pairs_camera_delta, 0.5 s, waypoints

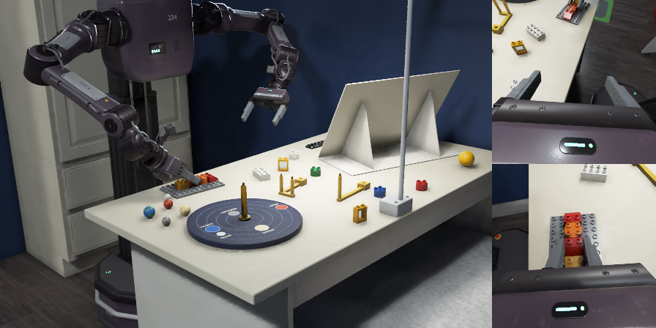R -153 41 1742, 65 43 62, 60 21 -77, 31. L 46 -148 2034, -42 77 -48, -84 -14 52, 110. Base. Camera 604, -3 -95 -31

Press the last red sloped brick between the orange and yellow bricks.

R: position x=+0 y=+3 z=+0 rotation rx=-0.2 ry=-0.4 rz=+1.3 grip=-29 | L: position x=+0 y=+0 z=-1 rotation rx=+0.1 ry=+0.0 rz=+0.0 | base forward=+0 left=+0 turn_left=+0.0
